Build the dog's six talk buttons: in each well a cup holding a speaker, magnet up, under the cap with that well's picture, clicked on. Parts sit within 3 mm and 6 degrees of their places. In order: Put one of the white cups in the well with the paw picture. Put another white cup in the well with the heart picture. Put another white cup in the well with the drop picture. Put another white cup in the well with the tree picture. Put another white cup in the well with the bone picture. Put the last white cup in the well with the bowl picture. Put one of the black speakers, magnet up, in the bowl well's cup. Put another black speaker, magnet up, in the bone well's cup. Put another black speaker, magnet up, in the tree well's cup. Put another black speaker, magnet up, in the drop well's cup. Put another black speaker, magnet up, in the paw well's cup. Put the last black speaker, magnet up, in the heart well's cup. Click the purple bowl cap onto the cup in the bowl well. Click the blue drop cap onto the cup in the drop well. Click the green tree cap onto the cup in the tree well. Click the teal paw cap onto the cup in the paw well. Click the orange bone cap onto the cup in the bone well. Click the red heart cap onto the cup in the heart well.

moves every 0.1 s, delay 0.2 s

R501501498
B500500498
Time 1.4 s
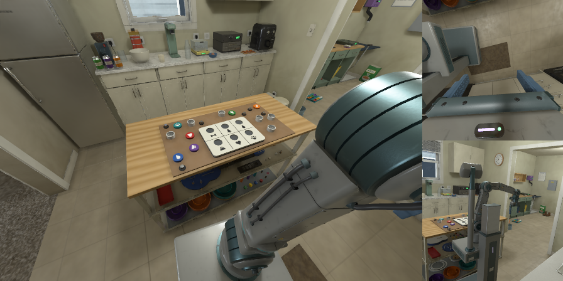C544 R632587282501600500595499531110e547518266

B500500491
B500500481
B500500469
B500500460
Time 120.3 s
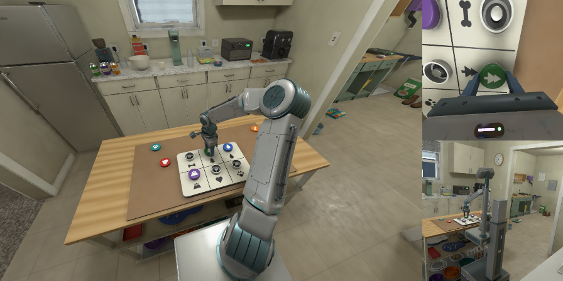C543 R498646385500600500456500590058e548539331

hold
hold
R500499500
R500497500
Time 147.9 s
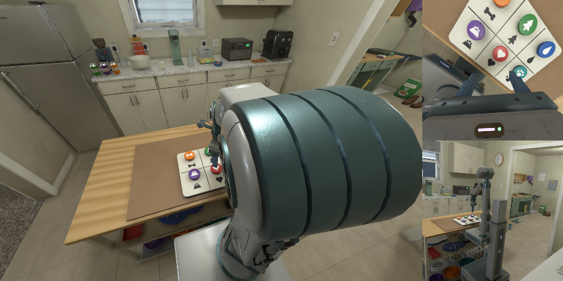C543 R510614345500600501543499590074e516516266

hold
hold
hold
hold
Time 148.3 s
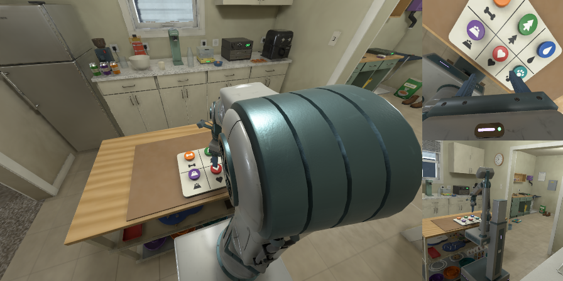C543 R510614345500600500543500590074e516516266

hold
hold
hold
hold
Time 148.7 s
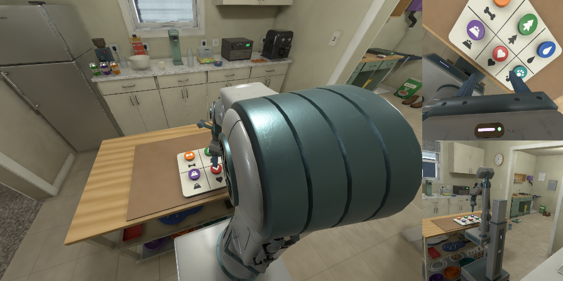C543 R510614345500600500543500590074e516516266

done
